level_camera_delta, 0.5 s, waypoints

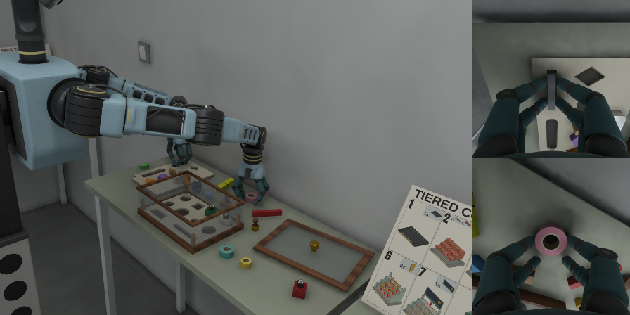R 76 685 1241, 0 100 0, 94 0 -34, 42, tips 19 -29 131, 19 29 131, -19 25 130, -19 -26 130. L -191 678 1500, 1 100 0, 68 -1 -73, 13, tips 19 15 130, 19 -15 130, -19 -14 130, -19 15 130. Base. Camera 704, 2 40 92, 100 -4 0

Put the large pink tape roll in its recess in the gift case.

R500500500500500500484t500504500i500494499m500499500r500501500 L499498500500500500513t500506501i500493501m500493501r500506501 B500500500
